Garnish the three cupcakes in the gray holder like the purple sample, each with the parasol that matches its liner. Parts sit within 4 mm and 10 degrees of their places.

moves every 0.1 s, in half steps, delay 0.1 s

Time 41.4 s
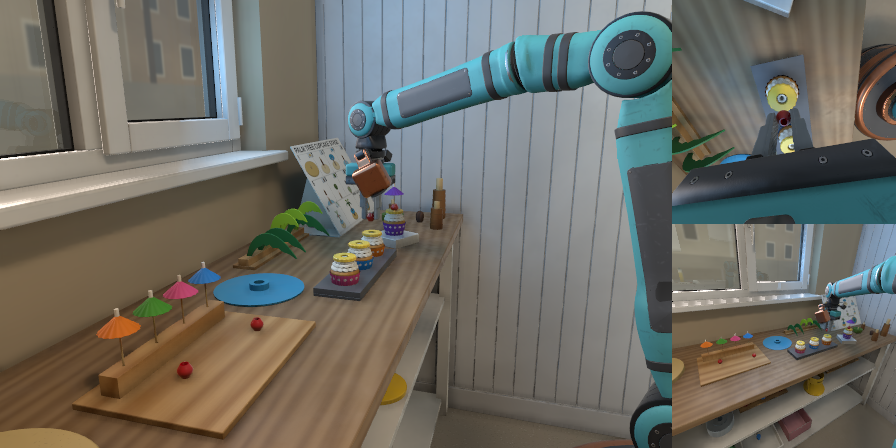C513 R525564546500600499596500470019

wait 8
R499498497
hold
hold
hold
R505508508
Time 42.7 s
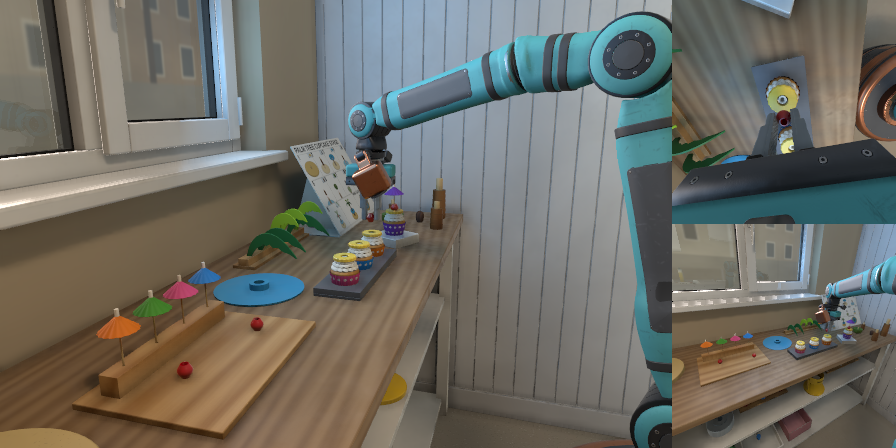C513 R525565546500600500595500470019

R506520513
R505530515
R503532507
R503528502
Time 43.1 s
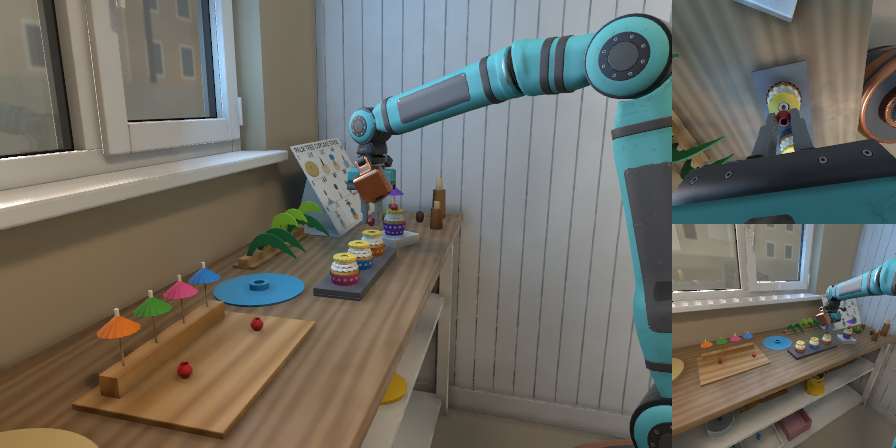C513 R525569548500600500596500470019

R504522498
R501512498
hold
hold
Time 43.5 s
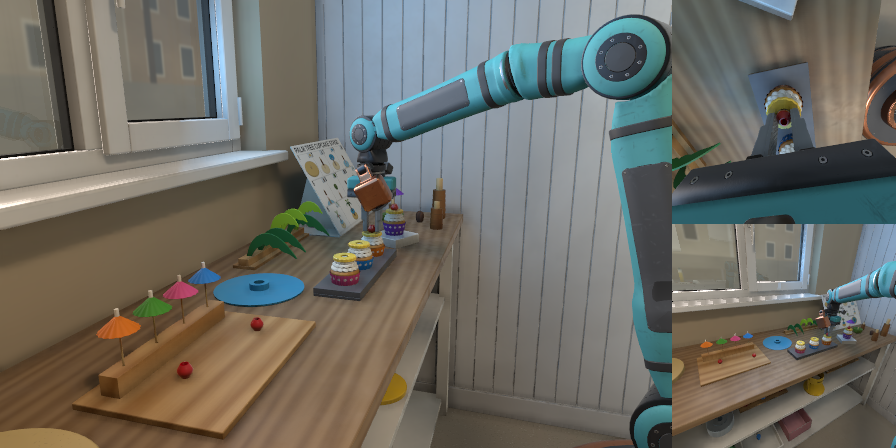C513 R526573548500600500596500470019

hold
R501498498500500500515
hold
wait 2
R500488496
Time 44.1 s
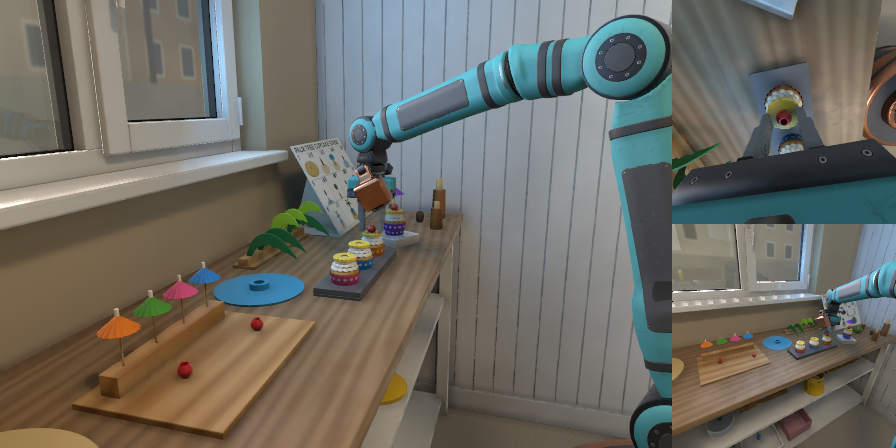C513 R525573548500600500596500470034

R497464489
R486446470
R468444438500498500500
R451460405500496500500
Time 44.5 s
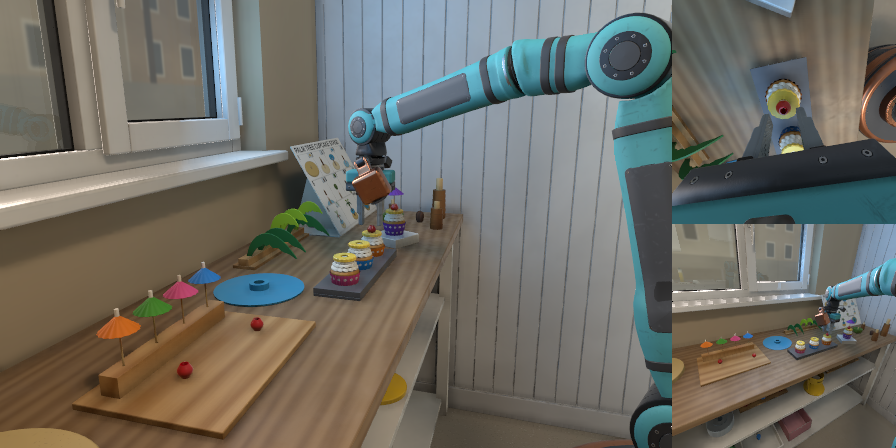C513 R524567545500600500595500470034

R440480385500494500500
R437494378500492500500
R437502378500492500500
R437508378500492500500
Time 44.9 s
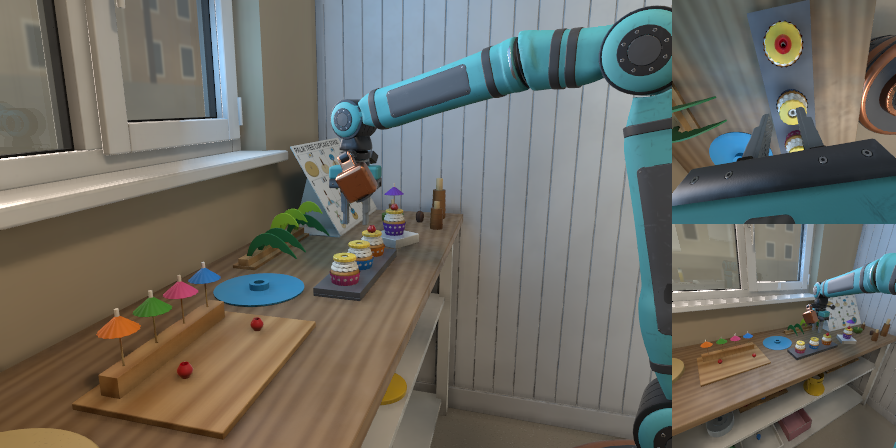C513 R514564526500600500596500474034

R437512378499494502500
R437516378499494502500
R438518381499494502500
R438520381499492502500
